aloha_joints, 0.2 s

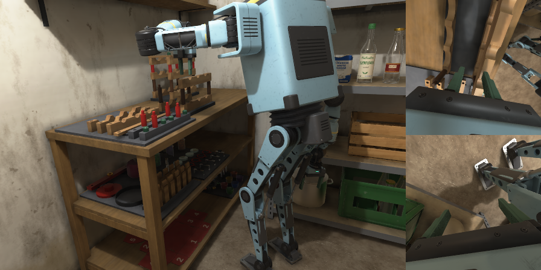R joints -5 15 -38 39 -157 6 -145, -26 -262 396, 6 14 -99, 30 94 15, 110. L joints 99 53 -74 117 91 -100 2, 419 243 1052, 1 -1 -100, -88 -47 -1, 41. Torso joints 479. Base. Camera -788 950 1172, 79 -52 -32, -56 -83 -4
[1.730, 0.928, -1.290, 2.049, 1.580, -1.754, 0.031, 0.37, -0.088, 0.267, -0.657, 0.680, -2.743, 0.100, -2.523, 1.00, 0.479, 0.000, 0.000, 0.000]

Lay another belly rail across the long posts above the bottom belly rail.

[1.709, 1.058, -1.265, 2.027, 1.580, -1.755, -0.122, 0.37, -0.088, 0.267, -0.659, 0.678, -2.741, 0.098, -2.523, 1.00, 0.479, 0.000, 0.000, 0.000]
